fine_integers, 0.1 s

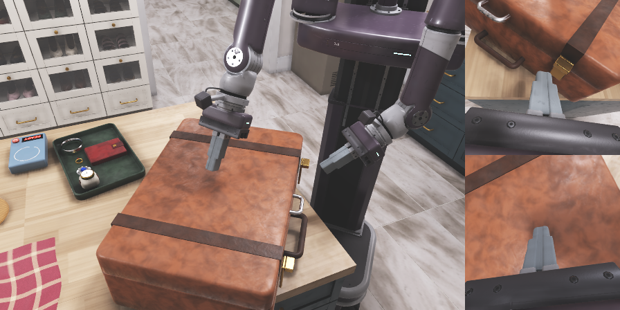R 610 -250 1090, 50 -9 -86, -13 -99 3, 0. L 436 -33 1021, 46 -67 -58, -80 -60 5, 0. Camera 1151 26 1595, -72 -31 -62, -39 92 0
60953,-25048,108969,29678,-1863,7999,0,43628,-3345,102133,22112,-10712,10962,0

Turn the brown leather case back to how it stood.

57951,-28671,109835,29134,-2390,7590,0,45261,-2934,102837,23608,-8216,9788,0
